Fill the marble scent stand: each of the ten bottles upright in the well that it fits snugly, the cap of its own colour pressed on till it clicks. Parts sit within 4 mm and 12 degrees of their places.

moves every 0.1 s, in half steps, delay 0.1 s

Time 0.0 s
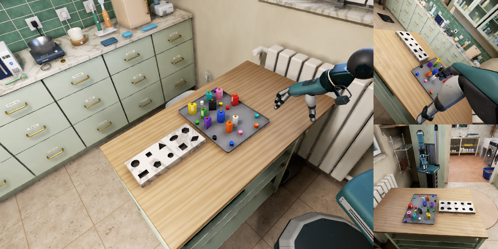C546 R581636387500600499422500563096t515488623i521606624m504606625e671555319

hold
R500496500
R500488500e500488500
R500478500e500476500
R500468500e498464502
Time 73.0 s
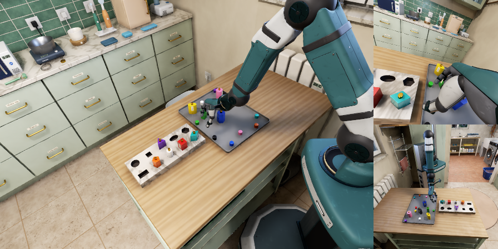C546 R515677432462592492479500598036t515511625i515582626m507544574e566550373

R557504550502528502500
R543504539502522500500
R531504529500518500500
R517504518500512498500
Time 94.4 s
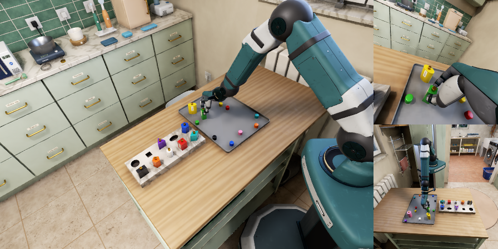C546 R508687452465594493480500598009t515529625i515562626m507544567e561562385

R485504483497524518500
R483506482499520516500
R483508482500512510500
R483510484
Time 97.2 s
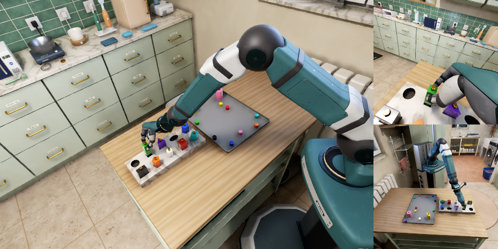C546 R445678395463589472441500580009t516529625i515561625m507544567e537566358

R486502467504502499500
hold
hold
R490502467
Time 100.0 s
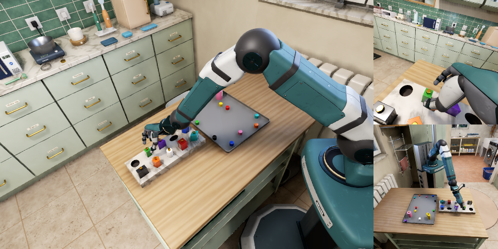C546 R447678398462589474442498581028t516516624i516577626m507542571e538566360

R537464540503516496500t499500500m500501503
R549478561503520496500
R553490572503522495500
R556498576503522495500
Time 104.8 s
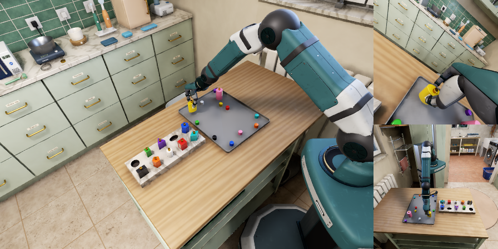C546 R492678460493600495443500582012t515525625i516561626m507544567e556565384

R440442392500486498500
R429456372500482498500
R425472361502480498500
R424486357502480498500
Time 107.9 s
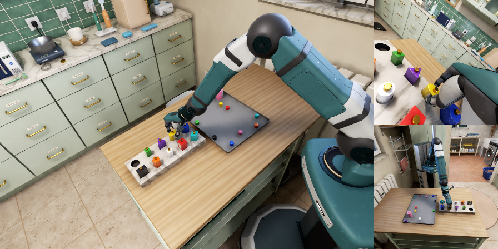C546 R470685416489599494423495564012t516526625i515562626m507544566e544564368

Rt500499500i500501500
R481500470t500497500i499503500
R481496470t500495500i499505499
R483484472t500485499i500519498m500500502
R488470477502504498500i500519499
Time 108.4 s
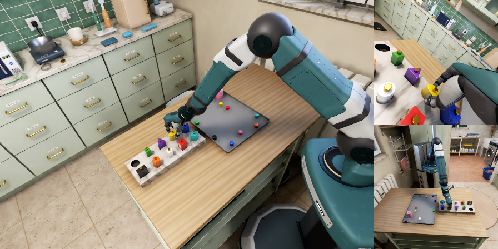C546 R471684416489599494423495564022t516519625i515570626m507544566e545563368

R500452492502508498500t499491500i500513500m500498505
R514444511503510496500t499498500i500504500m499500505
R533448539505514495500m499500505
R549462561505518495500
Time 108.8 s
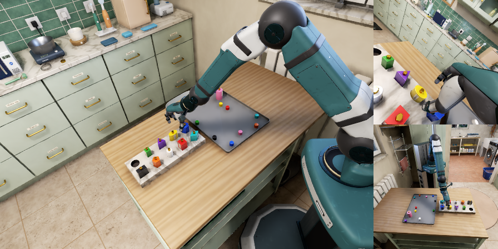C546 R477674424490599495427496568037t515511624i515582625m506544572e552556368

R560476577505520493500m500500502
R567488583506518491500
R568496587506518489500
R568502591506516489500
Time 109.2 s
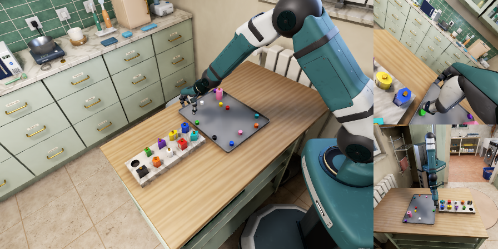C546 R494670444494600499436497577037t515511624i515582625m506544574e560554374

R570506591504516489500
R571506594504516489500
R569506593506516491500
R569508593506514491500
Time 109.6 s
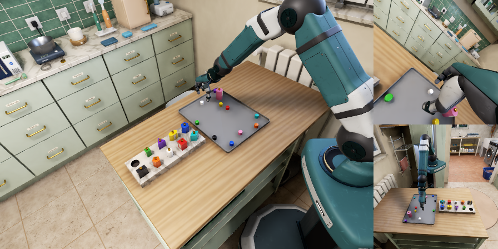C546 R512671466500600501444499583037t515511624i515582625m506544574e566558383

R563514584504514493500
R553516572503512495500
R542518557503510495500
R530520543503510496500
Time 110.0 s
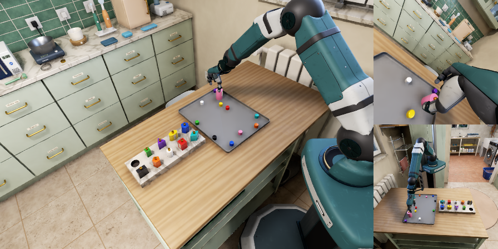C546 R526674484503600502451500587037t515511624i515582625m506544574e571563392

R516522523
R502520509502504498500
R495514497
hold
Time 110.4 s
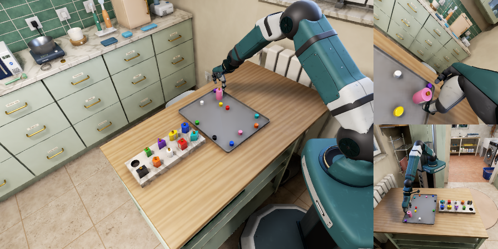C546 R530678489504600502453500588037t515511624i515582625m506544574e572567395

hold
R485500491
R485502491t500505500i500495500
R485514493
R483526493i500495500
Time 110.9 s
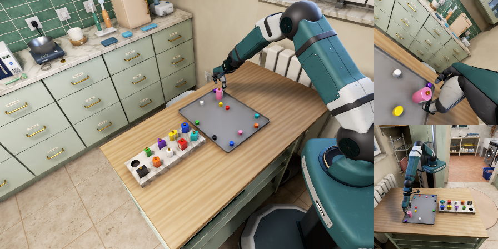C546 R530678489504600502453500588033t515513624i515580625m506544574e572568395

R483534493t500504500i500495500
R485534491t500504500i500495500
R485526491i500495500
R485516491t500504500i500495500
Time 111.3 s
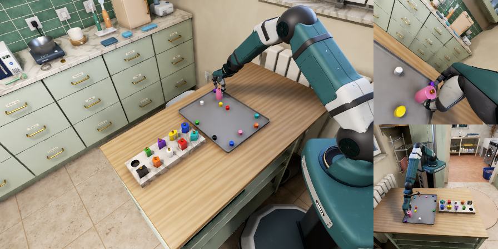C546 R530685489504600502453500588026t515518624i515574625m506544574e571572398

Rt500504500i500495500
Rt500504500i500495500
Rt500504500i500495500
Rt500502500i500498500
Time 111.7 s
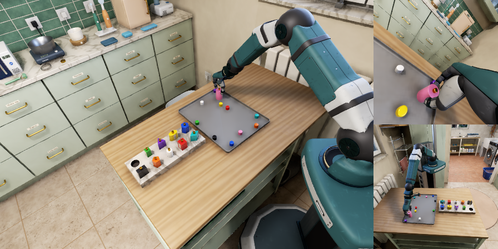C546 R530686489504600502453500588020t515522625i515570626m506544574e571572398

Rt500505499i501495499m500500498
R486498489m500500497
R484484487t500507499i501493499m500500497
R481466484m500500497
R467446471500498498500m500500497
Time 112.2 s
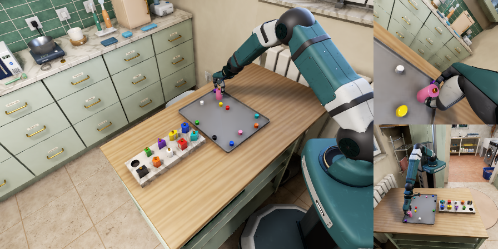C546 R529683489504600502453500588019t515522625i515569626m506544571e571570397

R450434453500492498500t501506499m500500497
R427434426500488498500
R408440407500484498500m500500498
R397454394500480498500
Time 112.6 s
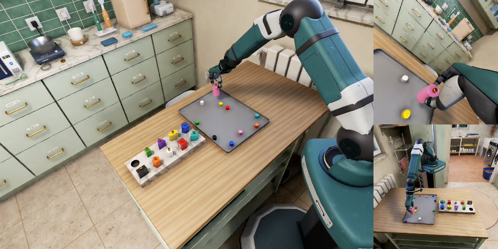C546 R519670477503600502445500584019t515522625i515569626m506544568e569560387

R390466387500478498500
R385478381500476498500
R382484377500476498500
R382488375500476498500
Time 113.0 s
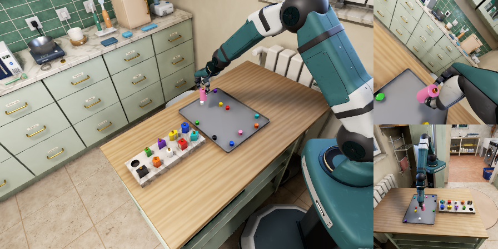C546 R503665460503600503433500574019t515522625i515569626m506544567e564554377

R382492373500476498500
R383496371502476498500
R383500369502476498500
R382500365502476498500
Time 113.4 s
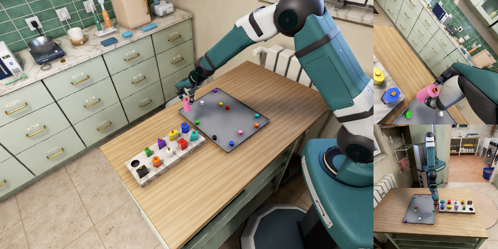C546 R483663439503600504420500560019t515522625i515569626m506544567e556554369

R382500365502478498500
R384502363502478498500
R387502361502478498500
R389502360502478498500
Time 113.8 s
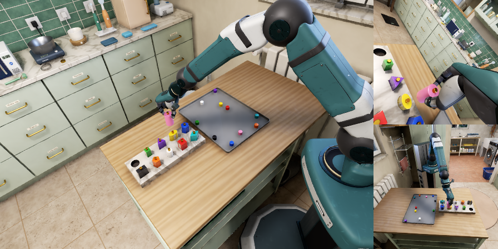C546 R463663418502600504411500545019t515522625i515569626m506544567e548556362

R389502360502480498500
R391506360502480498500
R396510365504482501500
R410524378504486501500
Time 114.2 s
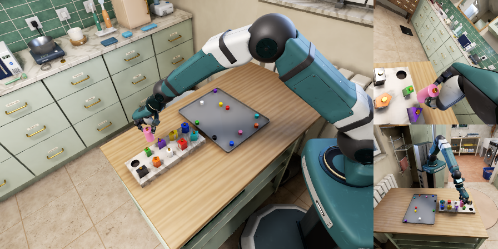C546 R443663397502600504404501529019t515522625i515569626m506544567e538563355

R427538394504488501500
R449550417
R467552439504498501500
R481544453
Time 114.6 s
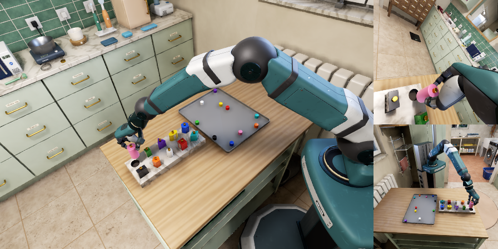C546 R432672385501600504402501521019t515522625i515569626m506544567e530572352

R487530461
R491516464
hold
hold
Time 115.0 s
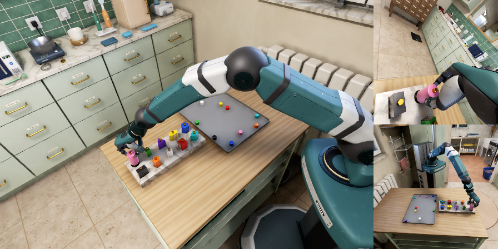C546 R431677384501600504402500520019t515522625i515569626m506544567e529574352

hold
R492504466504504501500
R493508464504504503500
R491512464
R490514466
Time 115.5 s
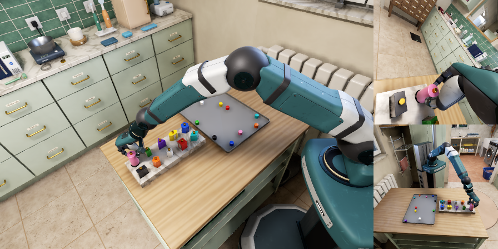C546 R431678383499600504402498521019t515522625i515569626m506544567e529574352

R490516466
R490518466
R490522466
R490522467
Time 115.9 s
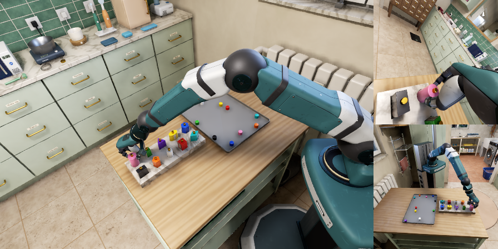C546 R431681383499600504402498521019t515522625i515569626m506544567e528577352

R490520467
R490516466
hold
R492504466
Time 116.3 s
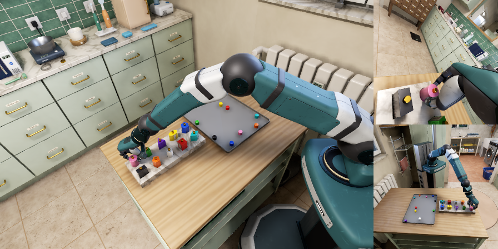C546 R431684383499600504402498521019t515522625i515569626m506544567e527578353

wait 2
Rt501504500i500495499
R490502466t500501500i500498500
R490500466t500499500i500501500
R492498466t500497500i500503500
R494488470t500495500i500505500
